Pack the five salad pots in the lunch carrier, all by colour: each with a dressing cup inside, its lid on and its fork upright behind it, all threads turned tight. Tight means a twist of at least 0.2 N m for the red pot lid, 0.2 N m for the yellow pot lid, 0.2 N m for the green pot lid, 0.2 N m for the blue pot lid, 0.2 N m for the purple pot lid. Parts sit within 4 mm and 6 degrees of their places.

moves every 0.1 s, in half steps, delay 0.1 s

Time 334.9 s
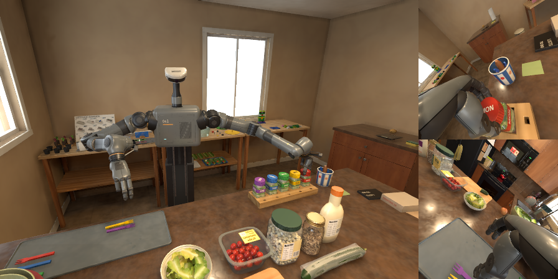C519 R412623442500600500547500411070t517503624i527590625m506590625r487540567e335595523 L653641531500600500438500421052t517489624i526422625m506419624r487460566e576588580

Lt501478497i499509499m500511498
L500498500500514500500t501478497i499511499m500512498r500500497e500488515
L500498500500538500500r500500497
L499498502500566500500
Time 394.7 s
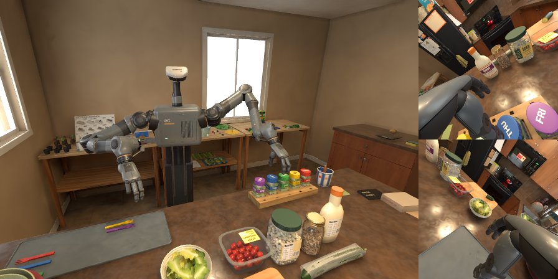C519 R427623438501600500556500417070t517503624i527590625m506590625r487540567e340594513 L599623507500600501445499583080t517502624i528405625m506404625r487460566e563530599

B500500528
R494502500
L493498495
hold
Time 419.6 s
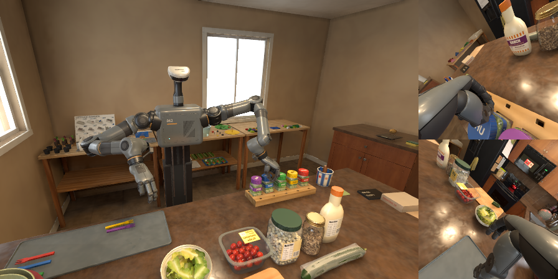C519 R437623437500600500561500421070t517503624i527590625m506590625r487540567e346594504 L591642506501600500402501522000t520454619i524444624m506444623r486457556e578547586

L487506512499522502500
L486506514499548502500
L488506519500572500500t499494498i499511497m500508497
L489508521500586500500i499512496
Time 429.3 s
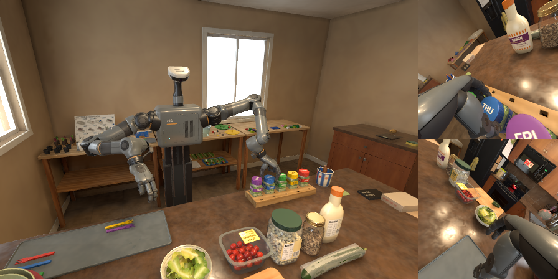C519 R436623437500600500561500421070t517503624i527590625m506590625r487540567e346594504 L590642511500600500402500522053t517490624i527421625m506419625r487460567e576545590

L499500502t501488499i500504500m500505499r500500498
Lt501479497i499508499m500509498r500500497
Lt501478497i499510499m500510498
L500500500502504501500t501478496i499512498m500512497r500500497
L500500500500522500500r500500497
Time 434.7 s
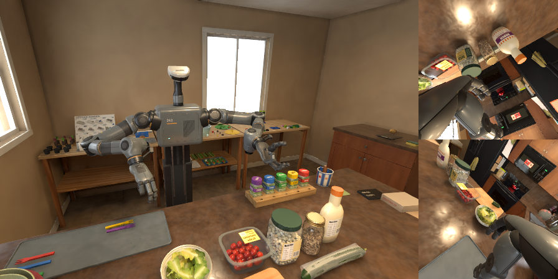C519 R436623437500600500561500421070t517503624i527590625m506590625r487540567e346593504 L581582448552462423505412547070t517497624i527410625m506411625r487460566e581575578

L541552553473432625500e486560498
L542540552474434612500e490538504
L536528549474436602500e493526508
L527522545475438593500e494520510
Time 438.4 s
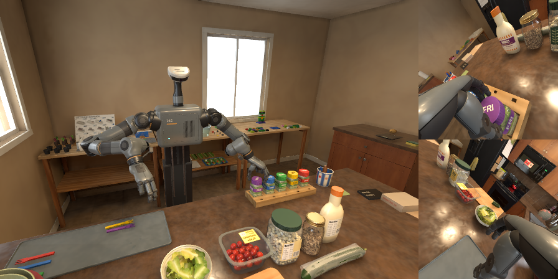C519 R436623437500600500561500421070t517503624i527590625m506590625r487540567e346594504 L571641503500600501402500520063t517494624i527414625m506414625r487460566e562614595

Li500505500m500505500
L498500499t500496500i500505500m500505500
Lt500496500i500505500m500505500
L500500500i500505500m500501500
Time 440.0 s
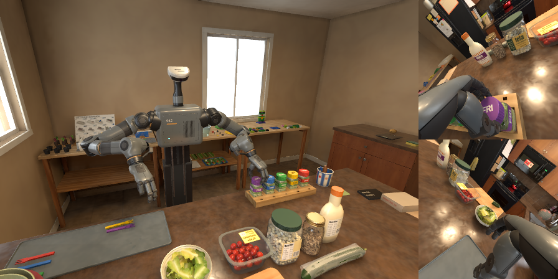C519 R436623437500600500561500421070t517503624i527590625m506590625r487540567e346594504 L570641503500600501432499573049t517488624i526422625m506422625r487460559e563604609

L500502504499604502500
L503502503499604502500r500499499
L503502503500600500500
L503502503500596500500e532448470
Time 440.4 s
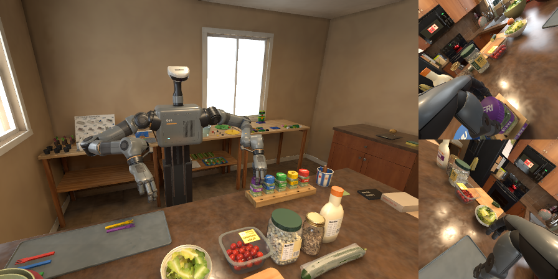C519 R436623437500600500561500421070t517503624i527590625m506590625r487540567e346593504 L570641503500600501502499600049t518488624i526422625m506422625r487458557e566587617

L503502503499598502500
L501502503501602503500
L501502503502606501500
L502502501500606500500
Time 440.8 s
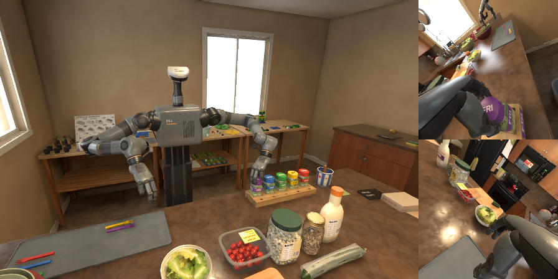C519 R436623437500600500561500421070t517503624i527590625m506590625r487540567e346594504 L570642504501600500574499567049t518488624i526422625m506422625r487458557e575582604

L502502501500606500500
L502502501502606501500
L503502499502606501500
R500500500 L501502498502606501500
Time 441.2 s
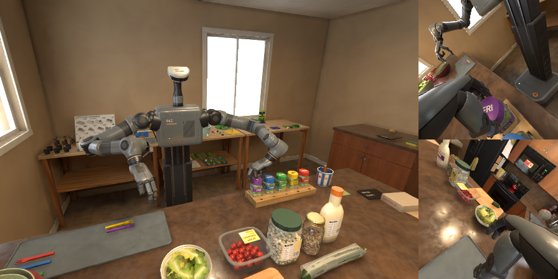C519 R436623437500600500561500421070t517503624i527590625m506590625r487540567e347594504 L570642504500600500600500506049t518488624i526422625m506422625r487458557e578586590

L501500498501592498500e507490425
L501500498501572498500e510462444
L500500500503544499500t499478496r500499499
Le502490486
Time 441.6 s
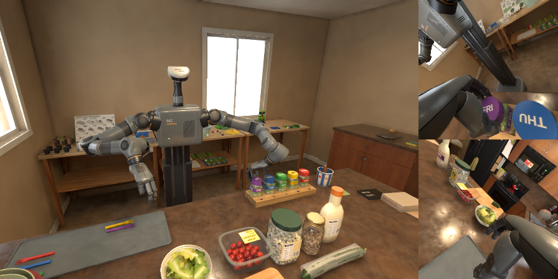C519 R436623437500600500561500421070t517503624i527590625m506590625r487540567e346594504 L571642504500600500586500449049t518488624i526422625m506422625r487458557e580585574

hold
R500500500
L501500498t501481498i499509499m500510498
Lt500492499i500504499m500504499
L501498498t500501500i500499500m500499500e503488499
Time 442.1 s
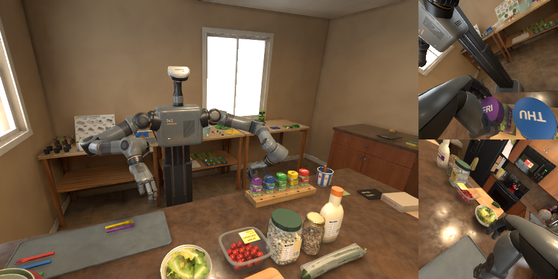C519 R436623437500600500561500421070t517503624i527590625m506590625r487540567e346594504 L571642504500600501584500446049t517488624i526422625m506422625r486457556e580584572

L500492500t500501500i500499500e504478500
L500484500t500502500i500498500m500498500e505474504
L500480500500480500500t500502500i500498500m500498500
L499482502500454500500t500504500i500495500m500495500r500500501
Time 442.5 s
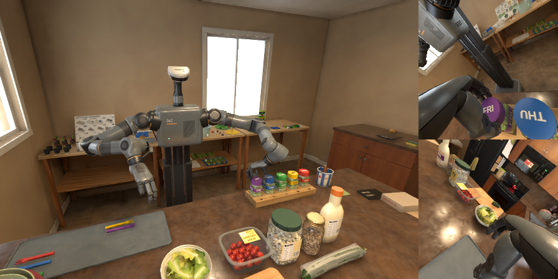C519 R436623437500600500561500421070t517503624i527590625m506590625r487540567e346594504 L571640504500600501585500447055t517491624i527420625m506419625r486457556e581579573

L498490504500426500500t500508500i501489500m500491500r500501505
L499496502499406502500t500505500i501491500
L501498503499396502500i500495500r500501505
L500498500500392500500r500501505
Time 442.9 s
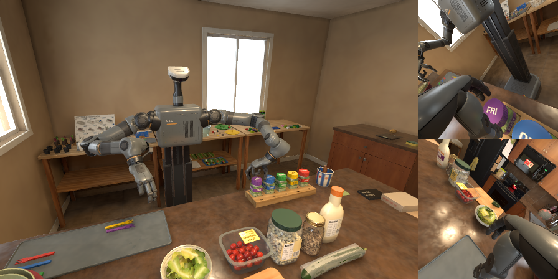C519 R436623437500600500561500421070t517503624i527590625m506590625r487540567e346594504 L570638504500600501600500493069t517497624i527411625m506412625r487458560e581572582

R500500500 L496500498500392500500r500501505
L493500497499392502500r500501504
R496500498 L493502495500394500500e448342485
R496500498 L499502497501394498500e444376477
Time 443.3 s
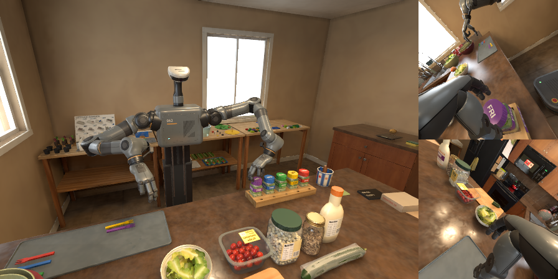C519 R437623437500600500561500421070t517503624i527590625m506590625r487540567e347594504 L570638504500600501575500566070t517497624i528410625m506410625r487459566e576545591

L504504500498406499500
L503510503498424499500
L499518502500456500500
R503502499 L497522501500484500500
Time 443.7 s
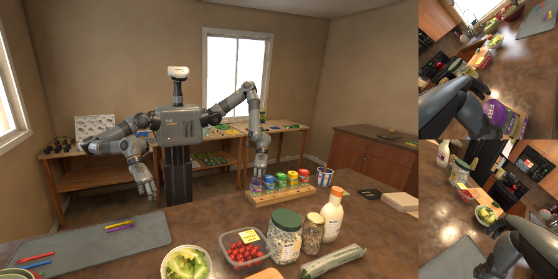C519 R436623437500600500561500421070t517503624i527590625m506590625r487540567e346593504 L570639504500600501513499599070t517497624i528410625m506410625r487460566e562520578

L500516500
hold
hold
R499498502 L499500502
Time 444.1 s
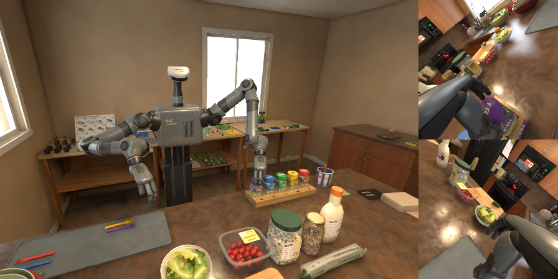C519 R436623437500600500561500421070t517503624i527590625m506590625r487540567e346594504 L570642504500600501510499600070t517497624i528410625m506410625r487460566e563520576

hold
L498500499t500498500m500502500
Lt500495500i500504500m500505500
Lt500495500
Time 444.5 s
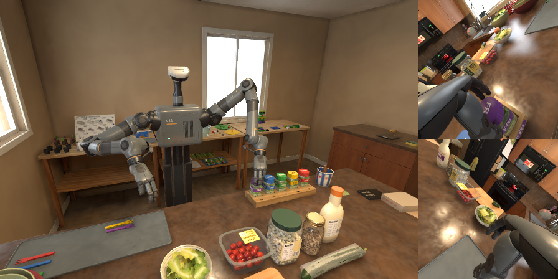C519 R436623437500600500561500421070t517503624i527590625m506590625r487540567e347594504 L570642504500600501510499599069t517496624i528410625m506411625r487460566e563521576

Lt500495500i500504500m500505500
Lt500495500i500504500m500505500
R497500501 L498500499i500504500m500505500
Lt500496500i500504500m500505500
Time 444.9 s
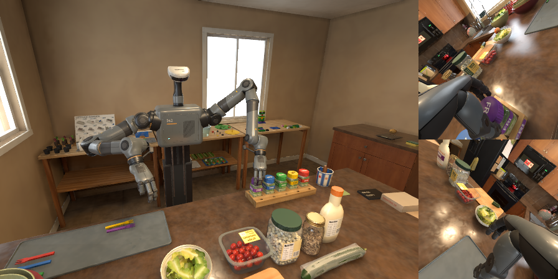C519 R436623437500600500561500421070t517503624i527590625m506590625r487540567e346594504 L570642504500600501510499599057t517490624i527415625m506417625r487460566e563521576

Lt500501500i500504500m500505500
Li500504500m500501500
Li500505500
R500500500 Li500505500
Li499505500
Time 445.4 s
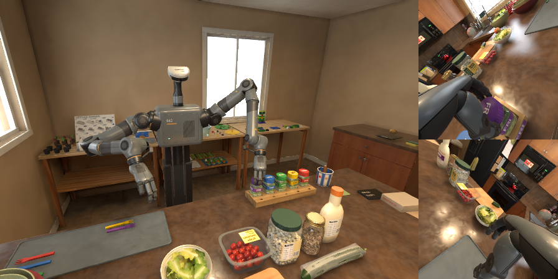C519 R436623437500600500561500421070t517503624i527590625m506590625r487540567e346594504 L570642504500600501510499599054t517491624i526421625m506420625r487460566e563520576

Lt500497500i500501499m500502499
L501500503t501488499i500504499m500506498r500500498
Lt501480498i499508499m500509498r500500497
Lt501478497i499511499m500510498
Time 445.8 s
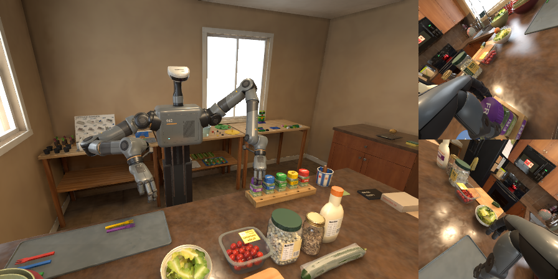C519 R436623437500600500561500421070t517503624i527590625m506590625r487540567e346594504 L570642504500600501510499599051t517490624i526423624m506421624r487460566e563520576

L500498500499502502500r500500497
L503498499500520500500t501479497i499513498m500513498r500500497
R502500501 L504498500498544499500
L504500502500566500500t502478497i499512498m500512497r500500497
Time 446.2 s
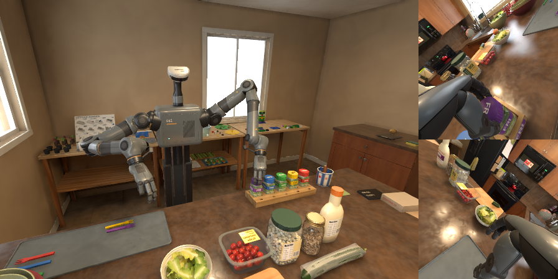C519 R436623437500600500561500421070t517503624i527590625m506590625r487540567e346594504 L570642504500600501520499598049t516488623i526424625m506421625r487459562e568527584

L499502502500582500500
L499500502500592500500
R497500497 L498500499500598500500r500499498
L501500498500604500500
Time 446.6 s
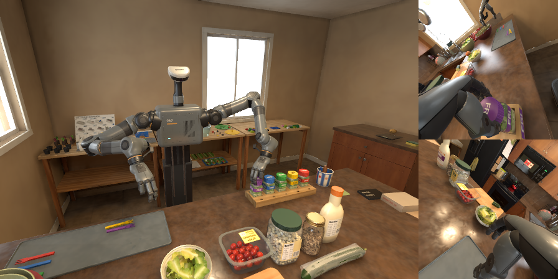C519 R437623437500600500561500421070t517503624i527590625m506590625r487540567e346594504 L570642504500600500566500575049t517488624i526424625m506422625r487459559e575544591

L503500499498606499500
L504500500498604499500t500477497r500499498
L503500499501604498500
R498502499 L502502496501606498500e500566426
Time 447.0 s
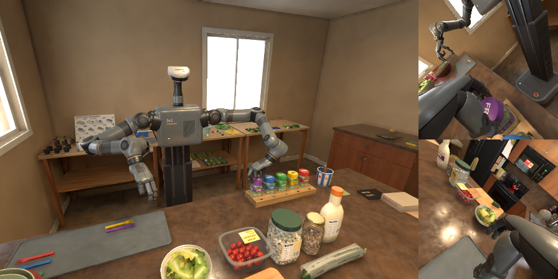C519 R436623437500600500561500421070t517503624i527590625m506590625r487540567e346593504 L570642504500600499600500508049t518488624i526424625m506422625r487458558e581568585

L502502496501606498500
L502502496501606498500e495522433
L500502496501606498500e497486438
L500502496498604499500e500456448
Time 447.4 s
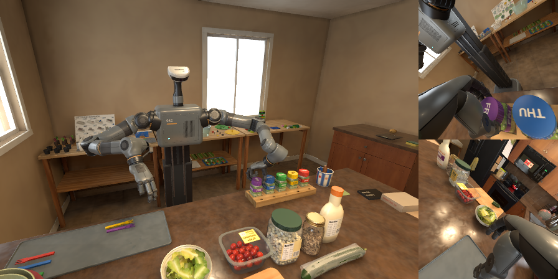C519 R436623437500600500561500421070t517503624i527590625m506590625r487540567e346594504 L571642504500600500576500435049t517488624i526424625m506422625r486458556e581579570

L500502496498604499500e499456461
L500502496498598499500t496478496r500499500e499464476
L499502497500582500500e499470482
L499502497500558500500t491480496
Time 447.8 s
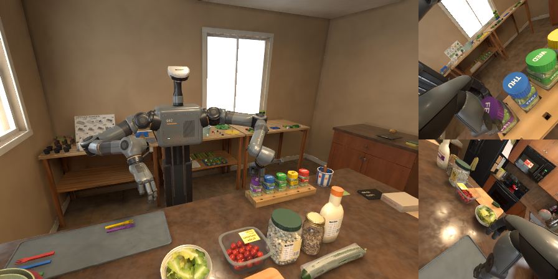C519 R436623437500600500561500421070t517503624i527590625m506590625r487540567e346594504 L571642503500600500505500400047t524486624i526423625m506422624r486457556e581569560

L496502498498530499500t488481496
hold
Lt490483497i500508498m500513497
hold
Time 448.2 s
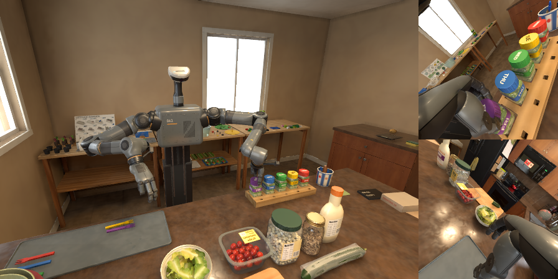C519 R436623437500600500561500421070t517503624i527590625m506590625r487540567e346594504 L572642503500600500486500401043t522484623i526427624m506421624r486457556e581568560

Lt494491499i500504500m500507499
Lt500499500i500501500m500501500
L494498500t500501500i500499500m500499500
L494490500t500502500i500499500m500499500
L496482500500490500500t499502500i500498500m500499500
L495480502500464500500t499502500i500499500m500498500
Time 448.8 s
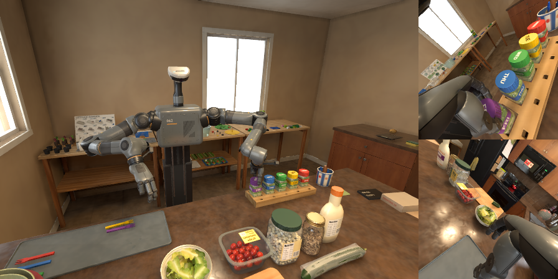C519 R436623437500600500561500421070t517503624i527590625m506590625r487540567e346594504 L571641503500600500486500401049t523486624i526423625m506418625r486457556e581568560

R500500500 L496484505500434500500t497508500i501490500m500493500r500501503
L496492505499408502500t496512500i501485499m500489499r500501505
L497500503501402503500t496509500i501485499m500492499r500501505
L499506502501416503500t497504500i501494500m500498500r500501505
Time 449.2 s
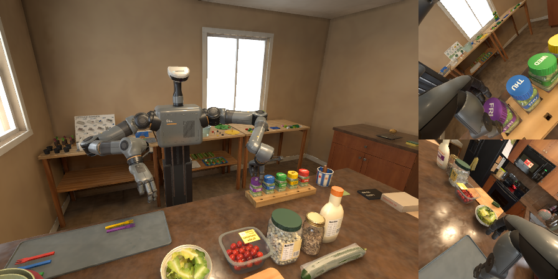C519 R436623437500600500561500421070t517503624i527590625m506590625r487540567e346594504 L570638503500600500528499404063t520493624i527414625m506412625r487458559e581567562

L498512504500442500500i500501500m500502500r500501505e504492517
L498518504500472500500r500501504e503498508
L499518502r500501503e502504501
Le501502498
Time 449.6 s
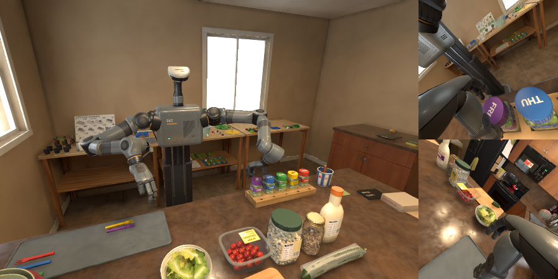C519 R436623437500600500561500421070t517503624i527590625m506590625r487540567e346594504 L570641504500600500567500425071t517497624i528409624m506410624r487459565e581566565

hold
hold
hold
L503502503t499499500i500502500m500501500
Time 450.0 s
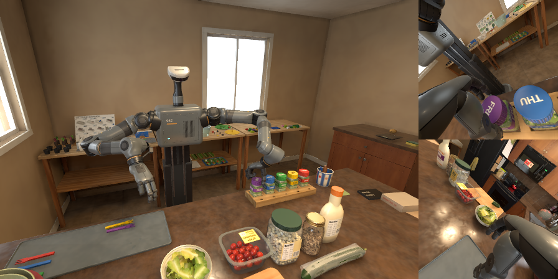C519 R436623437500600500561500421070t517503624i527590625m506590625r487540567e346594504 L570642504500600500567500426070t517497624i528410624m506410624r487460566e581566565

L507502505t500495500i500504500m500503500r500500499
L507502503t500499500i500502500m500501500r500500501
L506502502i500500501
Lr500500501
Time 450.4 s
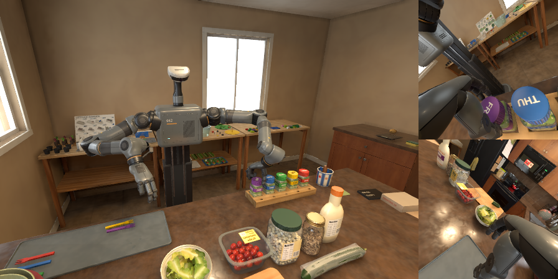C519 R436623437500600500561500421070t517503624i527590625m506590625r487540567e346594504 L571642505500600500567500426066t517495624i527412624m506411624r487460567e581566565

Li500499500
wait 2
Lt500496500i500504500m500505500
Li499505500
Li499506500m500505500
Lt500496500i500505500m500505500
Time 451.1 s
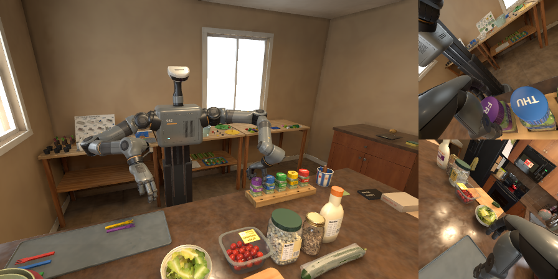C519 R436623437500600500561500421070t517503624i527590625m506590625r487540567e346594504 L571642505500600500567500425062t517493624i527414625m506415624r487460567e581566565

Lt500496500i500505500m500505500
Li500505500m500505500
Lt500501500i500505500m500505500
Li500505500m500500501
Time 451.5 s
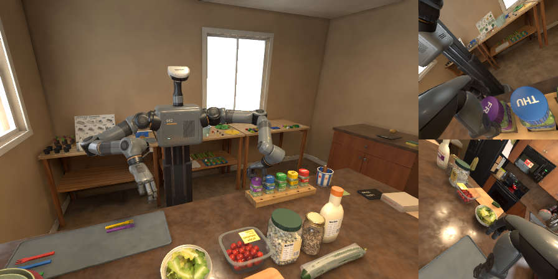C519 R436623437500600500561500421070t517503624i527590625m506590625r487540567e346594504 L571642505500600500567500425053t517490624i527420625m506420624r487460567e581566565

Lt500497500i500501500m500501500
Lt500487499i500503500m500504499r500500498
Lt501479498i500507499m500509498r500500497
Lt501478497i499510498m500510497
L500500500500512500500t501478497i499512498m500512497r500500497
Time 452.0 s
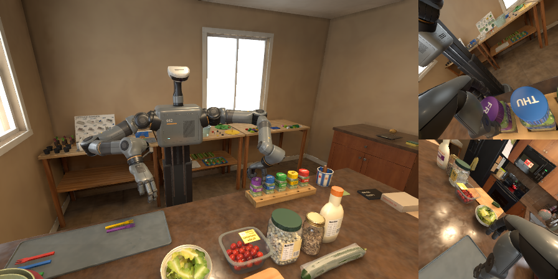C519 R436623437500600500561500421070t517503624i527590625m506590625r487540567e346594504 L571642505500600500567500426050t517488624i526422625m506421625r487460565e581566565

L500500500500534500500r500500497
L500500500500560500500t501478496r500500497
L500500500501582498500t499477496r500500497
L503500499501584498500
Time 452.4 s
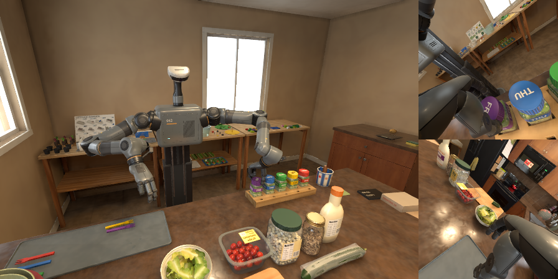C519 R436623437500600500561500421070t517503624i527590625m506590625r487540567e346594504 L571642505500600500548500412049t522488624i526423624m506423624r487460562e581567563

L499502497500572500500t492478496m500512497r500500497
L493500497500550500500
L488500497500526500500t490481497i500506499m500513497r500499498
R496500500 Li500502500m500513497
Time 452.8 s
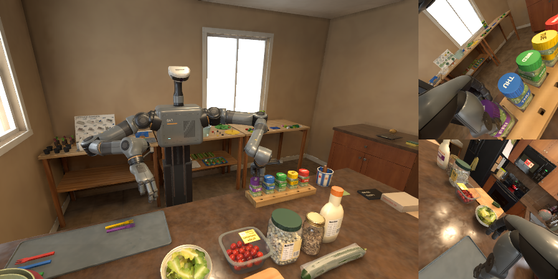C519 R437623437500600500561500421070t517503624i527590625m506590625r487540567e346593504 L573642504500600500500500400040t522483623i526430624m506422624r487460559e581569561

Lr500499499
Lt491484497r500499499
Lt495492499i500501500m500507499
Lt501500500i500500499m500501500r500500501
